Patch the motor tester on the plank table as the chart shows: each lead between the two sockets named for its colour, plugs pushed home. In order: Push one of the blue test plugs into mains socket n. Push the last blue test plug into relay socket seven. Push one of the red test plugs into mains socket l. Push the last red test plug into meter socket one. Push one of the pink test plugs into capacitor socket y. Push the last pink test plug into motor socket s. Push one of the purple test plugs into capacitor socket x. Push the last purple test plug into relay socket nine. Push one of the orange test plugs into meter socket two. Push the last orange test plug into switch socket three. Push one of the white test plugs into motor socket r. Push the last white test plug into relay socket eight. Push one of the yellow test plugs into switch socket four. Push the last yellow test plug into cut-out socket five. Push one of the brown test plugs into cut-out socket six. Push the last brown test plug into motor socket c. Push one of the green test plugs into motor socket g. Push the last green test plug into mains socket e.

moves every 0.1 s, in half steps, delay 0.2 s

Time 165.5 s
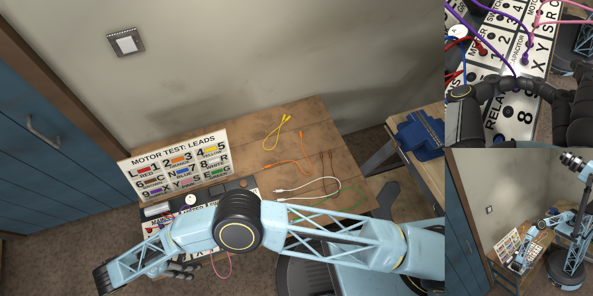C565 R448769276561570538552501415000t500484657i530595676m500504660r470608670e503666282

R508526505
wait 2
Rt500505499i500502499m500491496r500502499
R507522503t500500501i500514493m500501500r500507495
R507516503t500494502i500517491m500513502r500514489
R507510503t500492502i500522487m500517502
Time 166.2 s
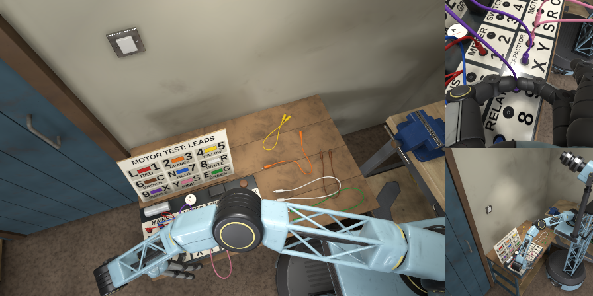C565 R448770276560570538552501415000t500484656i530596676m500505658r470609670e503666282

R507500503t500492503i500516489m500517502
R503488501t500491504i500513489m500509501r500508493
R490474495t500497501m500503500r500505496
R476464487i500504496r500505496
R457452484t500501500m500499500
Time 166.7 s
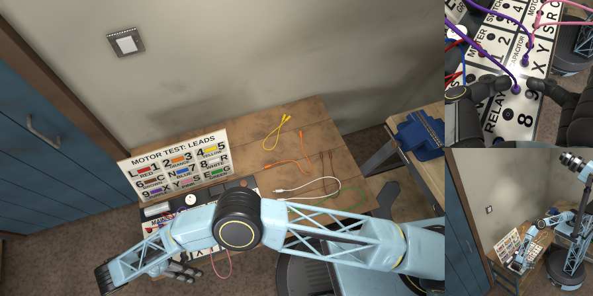C565 R449769277561570538552500415024t500476658i530621660m500523660r470621660e503665283

R445440486
R451436492504502502500
R471438501506506506500r500502498e500480472
R507442515509510511500
R535448523511514514500
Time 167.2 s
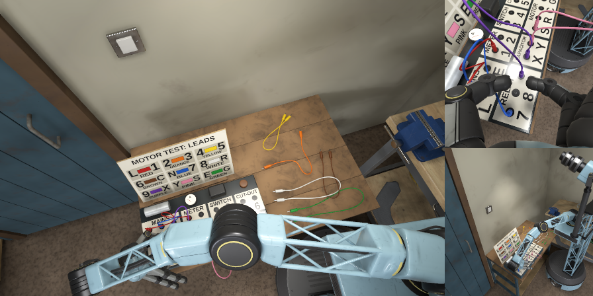C565 R437754274561570537551501414023t500476658i530625657m500522660r470623659e501667273

R556456532511516514500
R565466531511516514500
R572472531511516514500
R582470535510518517500
R592464541511522519500
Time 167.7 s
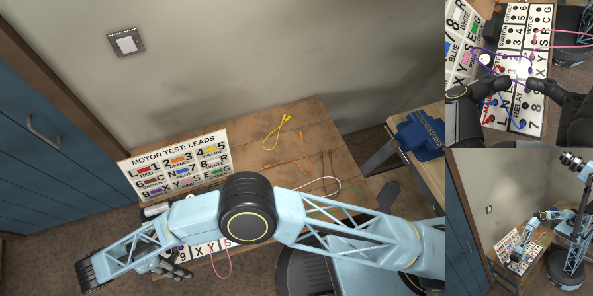C565 R449743281556574538538517409023t500476658i530625657m500522660r470623659e508642284

R599462545512524521500
R605462547513526522500
R608460547513526522500e587392541
R610458548512526521500
R609460549511528522500
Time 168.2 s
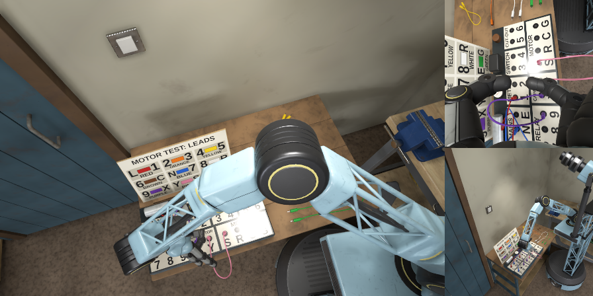C565 R475733292549579537514535407023t500476658i530625657m500522660r470623659e526612297

R609460549511528522500
R610460548511528522500
R609462549511528522500
R608464552511530522500
R607474557511530522500
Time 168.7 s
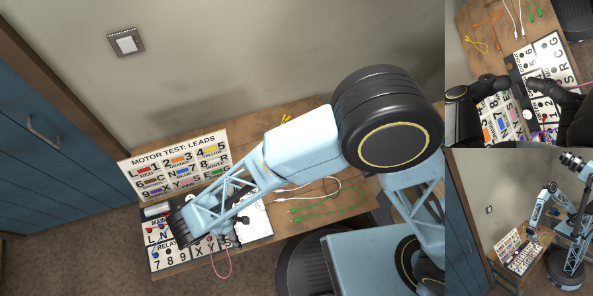C565 R504723305540585535482545412023t500476658i530625657m500522660r470623659e553584301

R602486565511530522500
R593500570509532523500
R585514575509532523500
R577530582509532523500
R570544589507532524500
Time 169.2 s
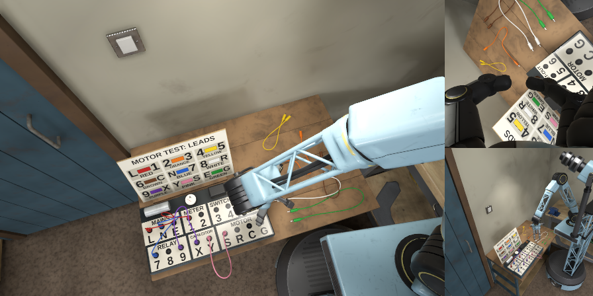C565 R531719321531589534448545427023t500476658i530625657m500522660r470623659e579567295

R563556593507532524500
R558566596508534525500
R554572598505534525500
R552574599505532525500
R552572595504530523500e489536563
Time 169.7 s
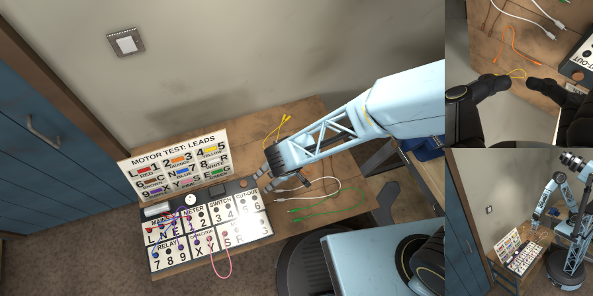C565 R550734346521592532419535452023t500476658i530625657m500522660r470623659e586567302

R546564584503528521500e489536560
R541558580504526519500e492538561
R542560582504528519500e494542564
R544564585503528521500e493548567
R542560582502526520500
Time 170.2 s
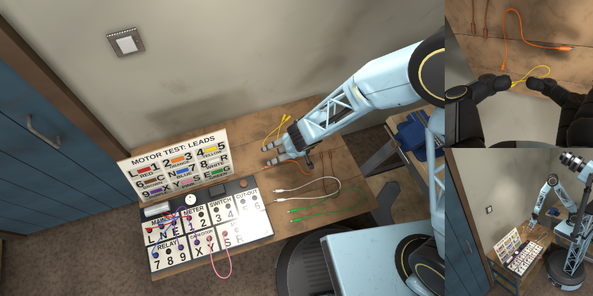C565 R563752369511595530404518478023t500476658i530625657m500522660r470623659e584576319

R536552572500524516500
R531546568502522515500
R533546567502520515500
R534548568500522516500
R530544566500520516500
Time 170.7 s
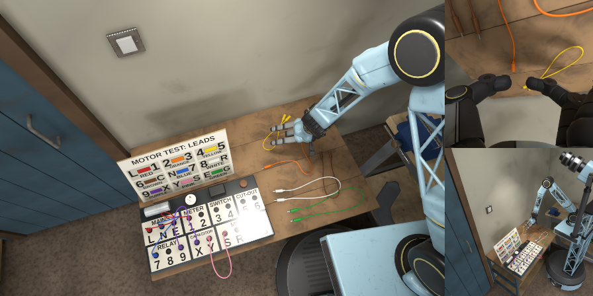C565 R574767389503596529400503503023t500476658i530625657m500522660r470623659e588589338

R522532548500516512500
R515520528500510507500
R505508513
R501502506
hold
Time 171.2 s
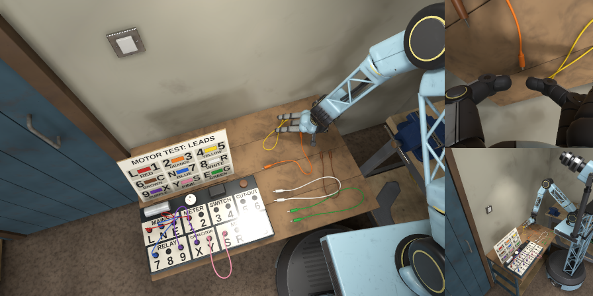C565 R580776401498596528402493518023t500476658i530625657m500522660r470623659e604599353

hold
hold
R496510493
R492524484500496500500
R492544472500494500500
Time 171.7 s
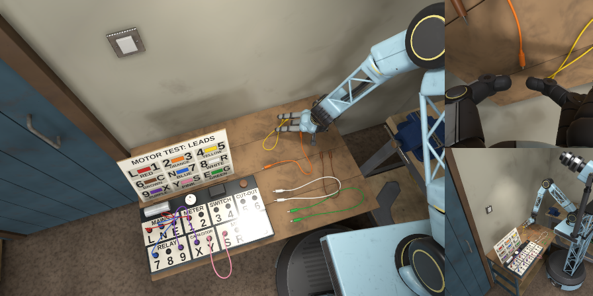C565 R580777401498596528402493517023t500476658i530625657m500522660r470623659e605600354

R488558465500494500500
R491558473501496502500
R493548485t500502500m500498500r500502498e522550533
R499530494t500505500m500495500e507532519
R499516498e504516511
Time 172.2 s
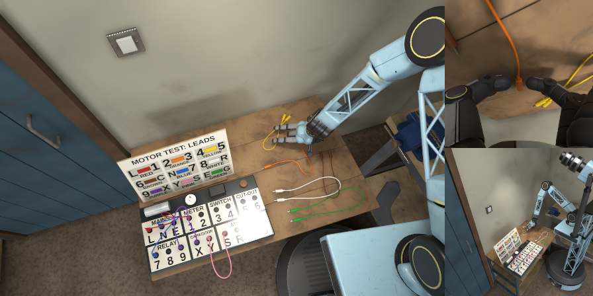C565 R578790395497596528401493513022t500476658i530625657m500522660r470623659e613611363

R499510498m500495500e504510507
Rt500502501m500495500e505508504
Rt500501502m500495500
Rt500502502m500495500
Rt500502502m500495500
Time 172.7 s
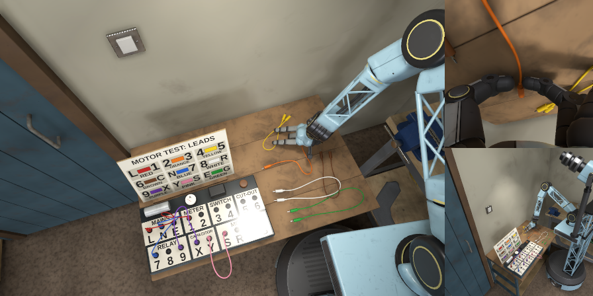C565 R578792394497596528401493513011t500481656i530625657m500515660r470622660e614615366

Rt500503502m500495500
Rm500495500
Rt500503501m500495500
Rt500503501m500495500
R497506499t500503501m500495500
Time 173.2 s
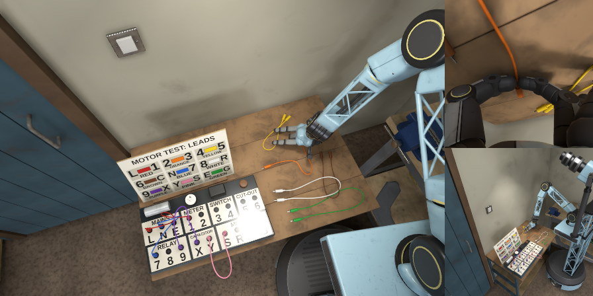C565 R578792394497596528401493513000t500484656i530625657m500508660r470622660e613615366

R497502499t500503501
R498494501t500501500i500499501m500496498
R498476501t500507496i500496504m500488492r500499500
R500456500t500512493i500493506m500481486r500495504
R501438497t500508496i500492506m500486491r500492507
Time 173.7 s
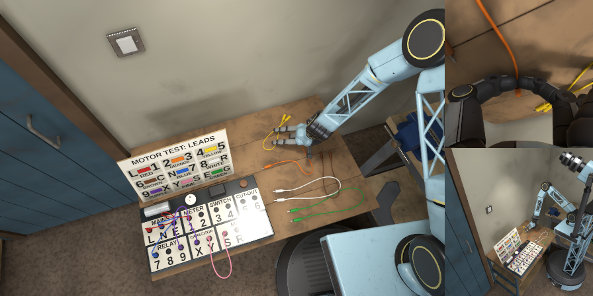C565 R577791394496596528401492513000t500485658i530624657m500506661r470622660e614614365

R500434500t500506497i500492506m500489493r500493505
R500448500t500506497i500492506m500488493r500495504
R500468500i500492505m500489493r500495503
R500486500i500492505r500494504
R501496502i500492505
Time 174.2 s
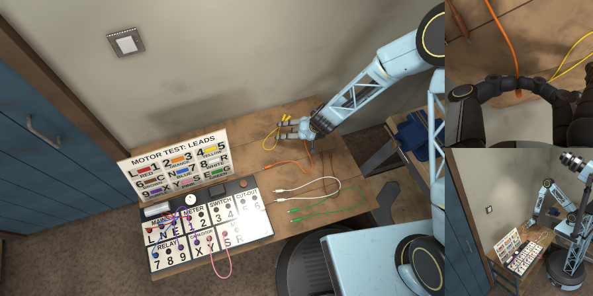C565 R577776394496596529401492513000t500486658i530613666m500506661r470611668e611600355

Ri500492505r500495503
Ri500492505
R499496498i500491504
R498484497t500505498i500493503m500491494r500498501
R494470494497500499500t500504498i500495502m500491495r500498501
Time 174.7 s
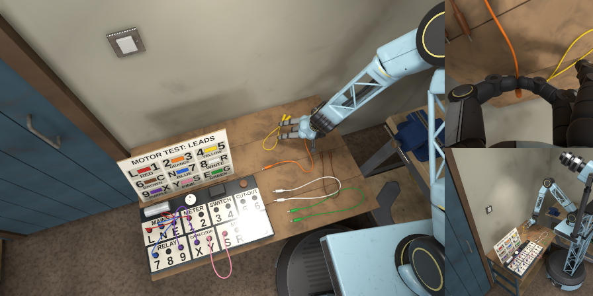C565 R577775394496596528401492513000t500486658i530601673m500506661r470604673e609599354

R493462492m500492495r500498501
R493460492r500498501e477464462
R496464493497502499500m500493496e475468462
R496464493t500503499i500502500r500499500e465468458
R491462493t500504498i500502499e479470461
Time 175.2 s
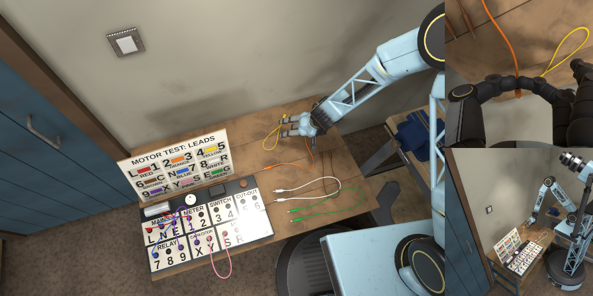C565 R576766392496596527401493514000t500485658i530595676m500506661r470601674e604591346

R493460492t500503499i500503499e514472473
R493452492497502499500i500503498e551472481
R491440489496502500500e573468482
R489436486496500500500t500504498
R490436487496500500500i500499500m500492495r500498501
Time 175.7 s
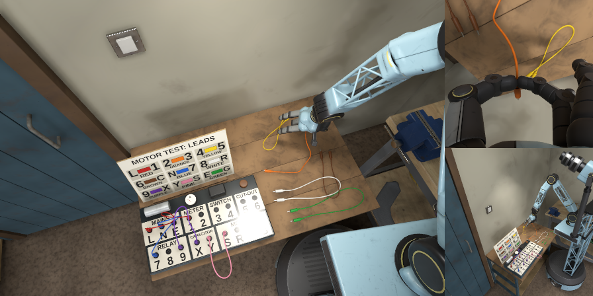C565 R574754391497597525401493515000t500485658i530598674m500506661r470600674e605583337

R486424485495502499500t500505497i500498501m500491494r500497501
R484406481493502500500i500497502m500490494r500496502
R481390481494502501500t500506497i500497502m500489493r500496501
R479376480493504500500m500488493
R477368477493504500500i500498501r500498501
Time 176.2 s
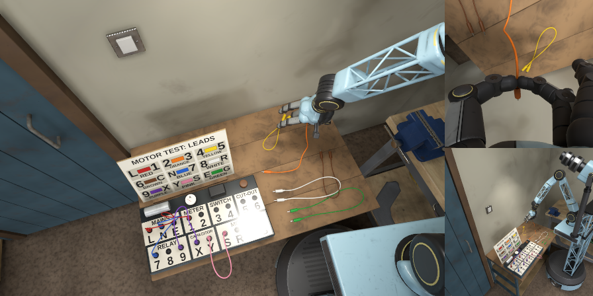C565 R570732386498598521402494516000t500485658i530597675m500506661r470597675e621573327

R479376477491502501500
R483392482493502500500t500507497
R488416491493502500500
R493436497i500499500
R500452500496504500500
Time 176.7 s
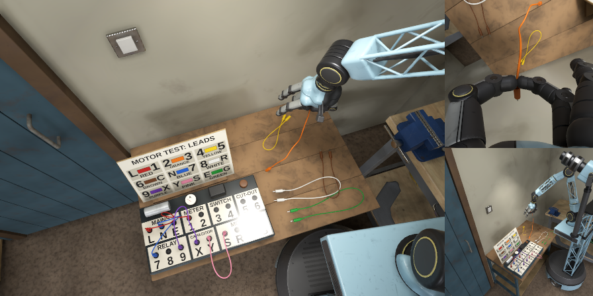C565 R564700380498599516402495519000t500486658i530595676m500506662r470595676e629561305

R501460502m500488492
R501462502497502499500t500507496
R503460501497502499500t500505497m500491494
R502460499496502500500t500503498i500502499m500493496r500501499
R498462497496502500500i500504498r500504498
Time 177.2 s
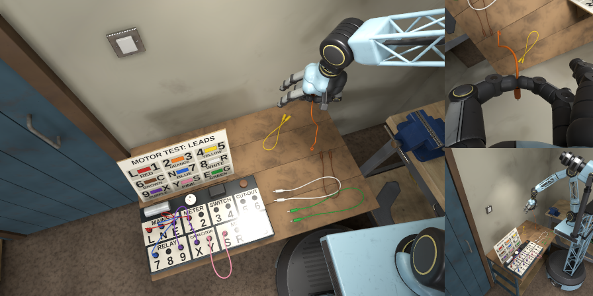C565 R564688380498599513402495521000t500486658i530594676m500506662r470595676e629558297

R494464490497502499500i500506498r500506497
R489468478497502499500t500504498i500506498
R482470466496504498500i500504498r500504498
R477474458495504499500
R471478448i500501499r500502499
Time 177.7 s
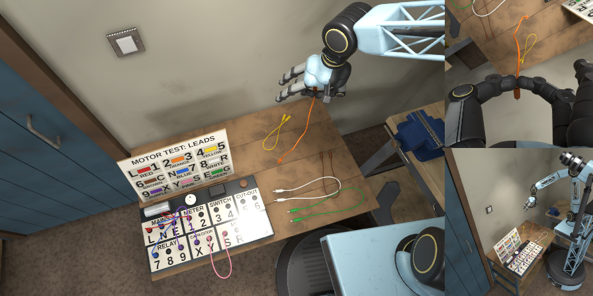C565 R562678376498599510403496523000t500485658i530601674m500506662r470600674e628556290

R468482435496502500500
R458486422496504500500
R454490416496504500500
R449494403495504499500i500499500r500499500
R443496394495504499500i500498501m500492495r500498501
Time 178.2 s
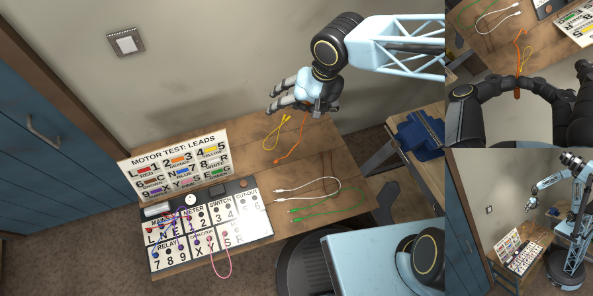C565 R553673359499600507404497527000t500485658i530602673m500506662r470602673e622553277

R443500397494504501500t500505497i500496502m500491494r500496502
R447502399494504501500t500506497i500496502m500490494r500496502
R452504408496504500500i500496502m500489493r500496502
R456506419496504500500t500507496i500497502r500497502
R462508432496504500500m500488492r500497501
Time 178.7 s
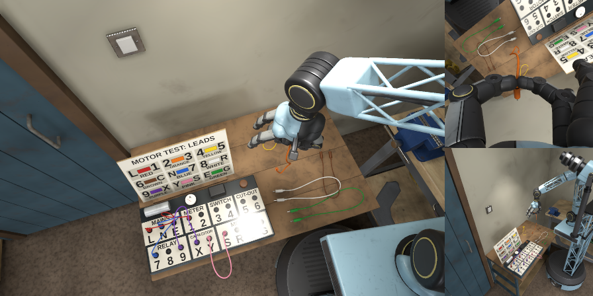C565 R538672332500600504405499530000t500485658i530598675m500506662r470598675e616552262

R467510441496502500500i500498501r500498501
R475512450496502500500
R480512463t500505497m500491494
R486514473t500504498i500501499m500493496r500501500
R490516483497502502500i500504498r500504498
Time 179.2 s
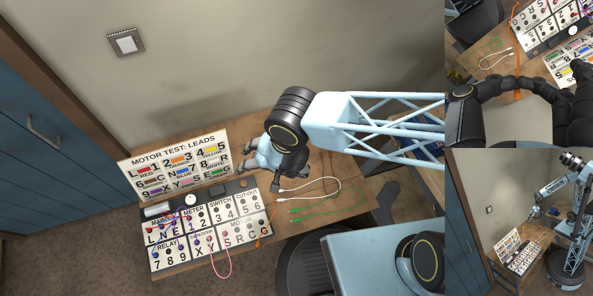C565 R528675315500600501406500533000t500486658i530595676m500506662r470595676e615552260

R489522493i500506497r500505498
R484528500497502502500r500505497e509506576
R473532505494502506500i500504498r500504498e510512602
R462532506493502509500
R459534506493500509500
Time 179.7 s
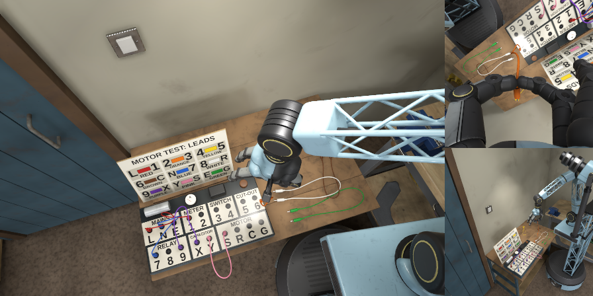C565 R524681312499600499406500534000t500485658i530600674m500506662r470600674e617553271

R451542504490500511500i500499501m500492495r500498501
R444552503485502514500t500505497i500496502m500491494r500496502
R440558505484502516500t500506497i500495502m500489493r500495502
R433568501480502521500t500507496i500495502r500496502e467546597
R425578496474504527500m500488492r500497502e458552593
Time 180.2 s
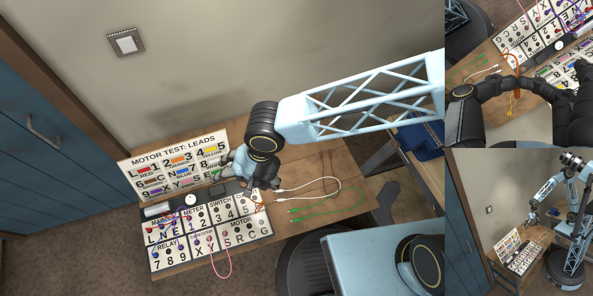C565 R511693313490599488407494536000t500485658i530599674m500506662r470599674e614560300

R425582496472504531500r500498501e457558591
R433572493474502530500i500499501r500498501e465560589
R441562491477502528500i500499501e474566588
R445558486478504525500e476574589
R451560473478504522500e475576583
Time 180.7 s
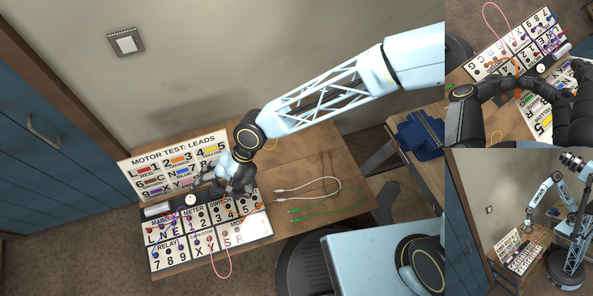C565 R491713311467588467410482540000t500486658i530596676m500506662r470595676e602575326

R456562461480502521500e472580577
R461562458484502519500e474588576
R467564464486502515500e479592573
R473564470488502514500e481598570
R474562472488502514500e485604568
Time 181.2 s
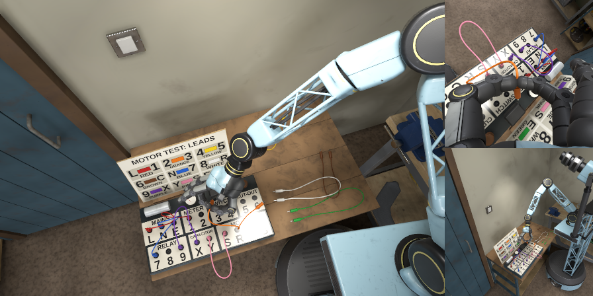C565 R478730302452574453415474546000t500486658i530595676m500506662r470595676e594596348

R471564475488502514500e485610565
R473570481488502512500e485618560
R472574489490502511500e488620554
R478570502492502510500e492606542
R482562517e496582528
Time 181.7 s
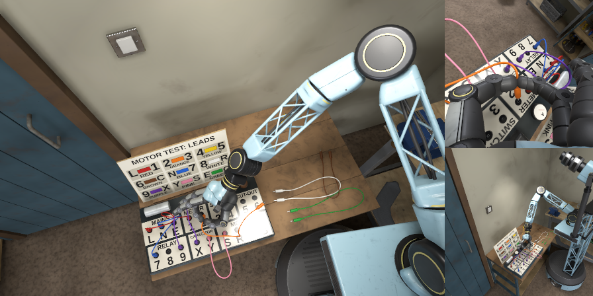C565 R470749295444562445419471550000t500486658i530595676m500506662r470595676e588625365

R489544521499500503500e499552517
R494528517t500505497i500499500m500491494r500499500e498528508
R499512510t500504498i500501499m500493496r500501499e499510503
Ri500504498r500504498
Ri500506497r500506497
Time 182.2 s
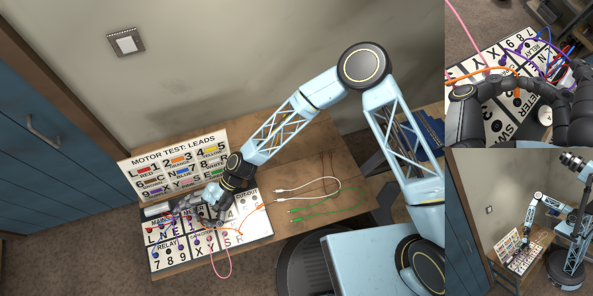C565 R466761298442559444420469551000t500486658i530594677m500506662r470594676e586644372

Ri500506497r500506498
R500500500r500504498
Ri500503499
R499502503i500502499r500501499
R499506505
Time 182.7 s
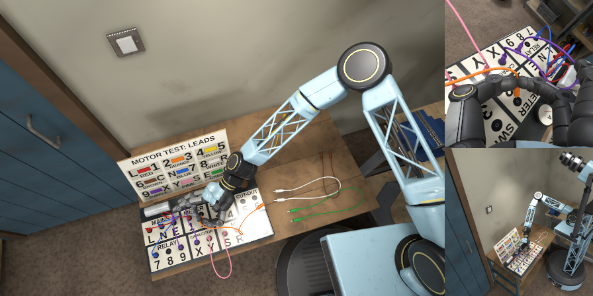C565 R466762298442559444420469551000t500485658i530601673m500506662r470601673e586644372

R498512508
R497516511
R495518510
R494518506
R495514503
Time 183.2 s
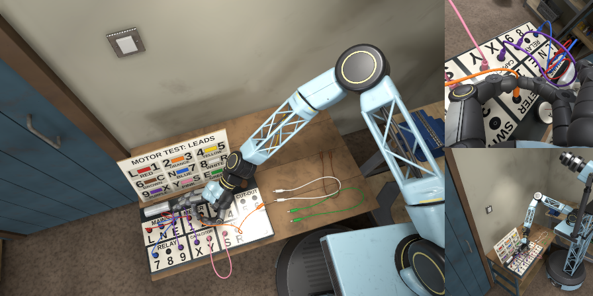C565 R465765300442559444420469551000t500485658i530602672m500506662r470602673e585646372

R497508507
R499504514
R499502522i500499501m500492495r500499501
R497502525t500505497i500497502m500491494r500497502
R497504525i500495503m500490494r500495503
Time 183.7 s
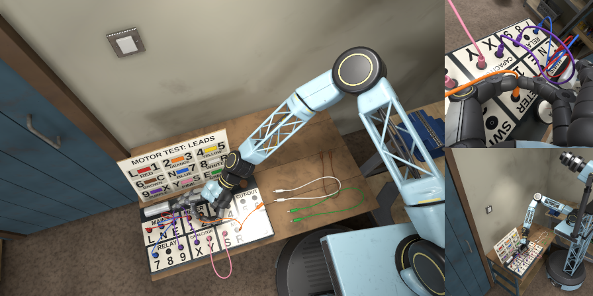C565 R464766302442558444420469551000t500485658i530602672m500506662r470602673e584648372

R496510521t500506497i500495502m500489494r500495502
R498514513t500507497i500496502m500488493r500496502
R499514505t500507496i500497501r500497501
Ri500498501
hold
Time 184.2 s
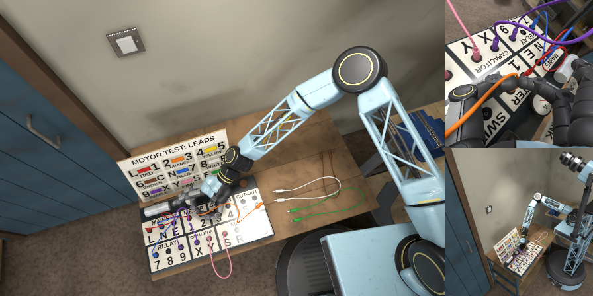C565 R464767306442558444420469551000t500486658i530597675m500506661r470596675e584647372

Rm500487493
hold
hold
hold
R501514502
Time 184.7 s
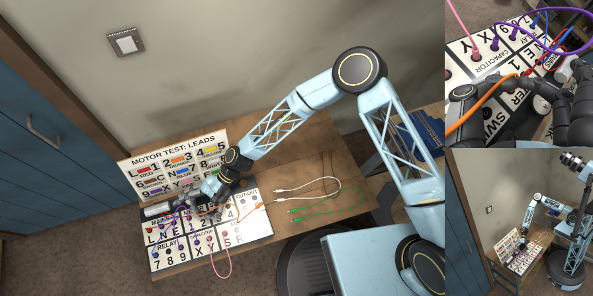C565 R464767306442559444420469551000t500486658i530595676m500506661r470595676e584647372

R501518502
R500526500
R501530497
R502530496
R502528496
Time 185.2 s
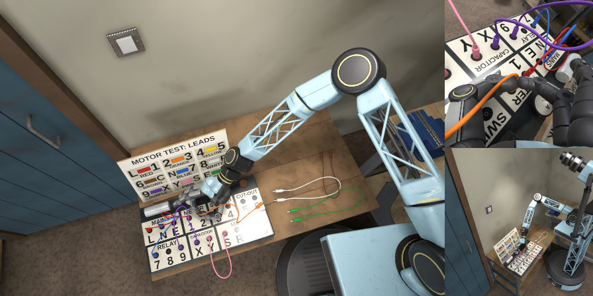C565 R464769306441558444420469551000t500486657i530595676m500507660r470595676e584649373

hold
R501526497
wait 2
R501524497t500503499i500503499m500488496r500502499
R501522497t500498501i500514493m500498499r500514493
R501516497t500491502i500517491m500509501r500522487
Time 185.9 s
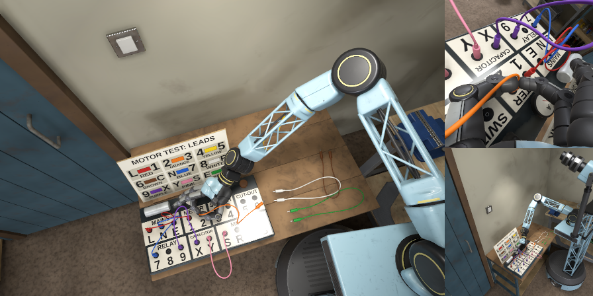C565 R464769306441559444420468551000t500487656i530595676m500509659r470595676e584650373

R501510497t500489503i500519488m500512502r500520487
R501500497t500489502i500514490m500513503r500516489
R503488501i500511491m500510502r500511491
R512474512t500497500i500509492m500504500r500507494
R524464525m500500499
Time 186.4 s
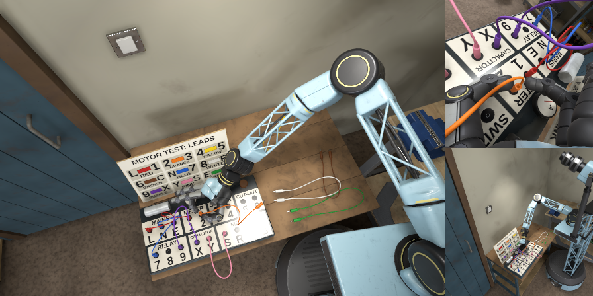C565 R464770305442559444420469551020t500478658i530617663m500521660r470620661e584650373

R539454542m500498500r500505496
R551444554m500498500r500505496e552432494
R557436559501500497500
R558436554502500496500
R552448532510502489500e527402463
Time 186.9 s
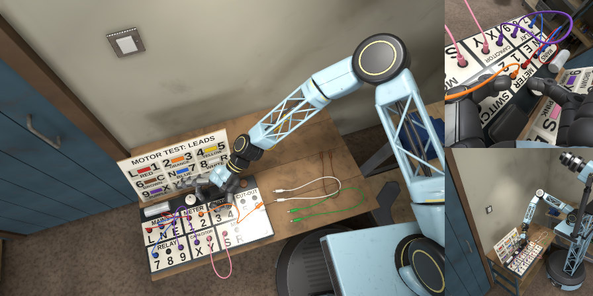C565 R474757316441559445420469551023t500476658i530624657m500522660r470623659e594638372

R544462511516502481500e498392445
R537466496519504477500e479390431
R537468496519504477500e473390420
R537478496522504478500e468402419
R535498496522504478500e461422423
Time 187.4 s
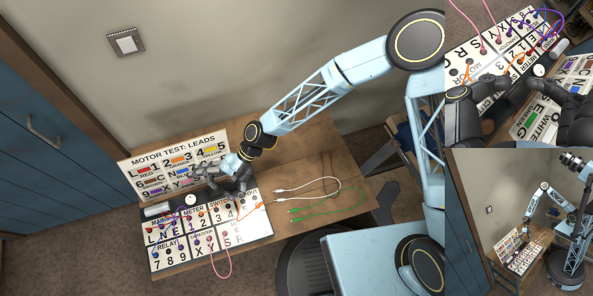C565 R487745321449573454418474551022t500476658i530624657m500522660r470625657e599611361

R534512494520504479500e450436425
R534516494520504479500e446442421
R534516494523504479500e442446416
R534516494523506479500e438450411
R529514494519506481500e441460417
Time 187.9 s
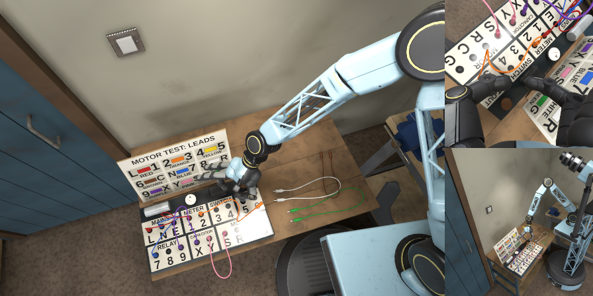C565 R497746321463588471416481550022t500476658i530624657m500522660r470625657e590591341

R525514495516504484500e447470427
R523516496515502486500e450478432
R521514497515502486500e450482432
R520514495515504486500e449484430
R521514497515504486500e448488429
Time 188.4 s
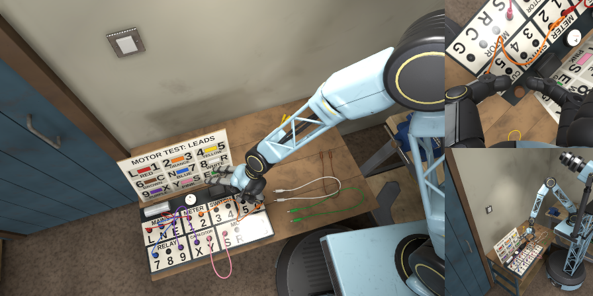C565 R505751320475596486415486551022t500476658i530624657m500521660r470625657e576582323

R523516496515504486500e448490429
R520514495515504486500
R520514495515504486500
R520516495515502486500
R523516496516502488500e452504428
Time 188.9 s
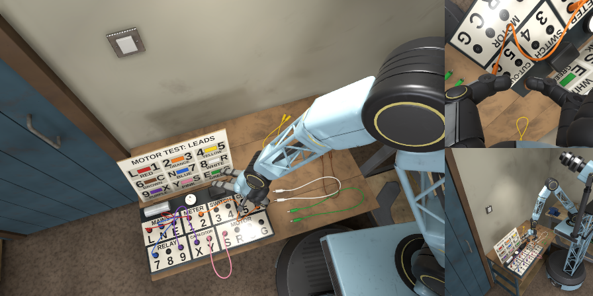C565 R511754319487599499416489554022t500476658i530624657m500521660r470625657e564579306

R523516496514504489500e455508429
R523514496514504489500e452512424
R520514495516504488500e451514422
R520516495515504486500
R521516497515504486500
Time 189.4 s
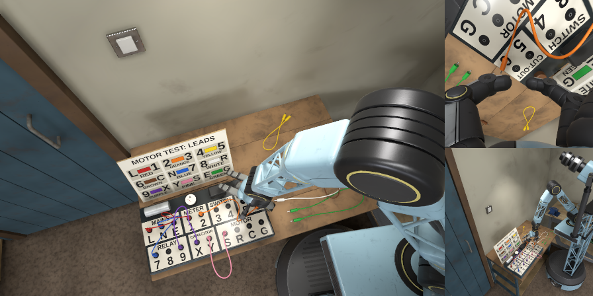C565 R517758318497599512417491555022t500476658i530624657m500521660r470625657e552580288

R523516496516504488500
R525516495516502488500e455530417
R517512497513502490500e470524441
Re484512470
hold
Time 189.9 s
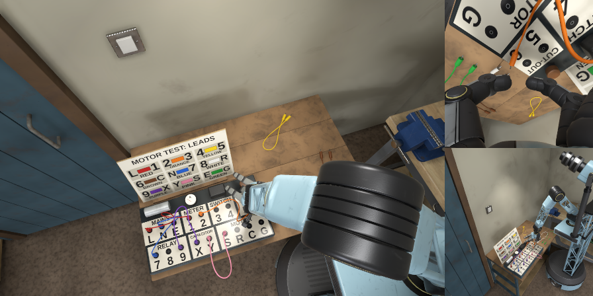C565 R523762318509596525418493557022t500476658i530624657m500521660r470625657e540586268

hold
R496512493
R489526486
R480542475500498500500
R474554469
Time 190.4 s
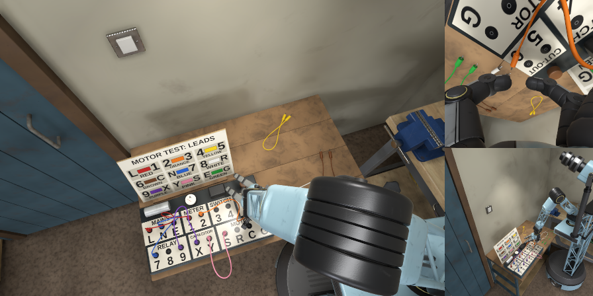C565 R523764317510596527418493557022t500476658i530624657m500521660r470625657e537588264

R478556476
R490548487t500501500m500498500
R498536497t500505500m500495500
R498526501m500495500
R498518501m500495500
